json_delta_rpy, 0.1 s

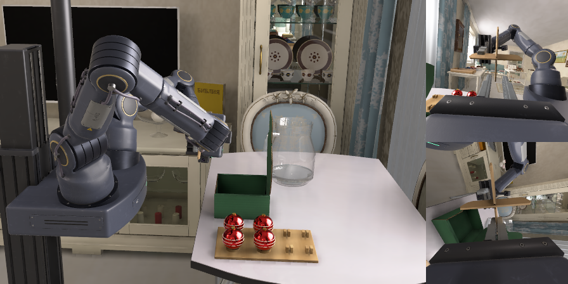R 392 -19 1006, 1 95 -31, 10 31 95, 2. L 346 47 948, -5 -96 27, -100 7 4, 24. Base. Camera 451 -1414 1413, -5 96 -29, 100 5 1

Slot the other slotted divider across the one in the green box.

{"right": {"position": {"x": 2.5, "y": 1.6, "z": -1.6}, "rotation": {"roll": -1.7, "pitch": 1.3, "yaw": -1.5}, "grip": 0.00}, "left": {"position": {"x": -1.0, "y": 10.8, "z": 5.1}, "rotation": {"roll": 2.2, "pitch": -2.6, "yaw": -2.1}}}
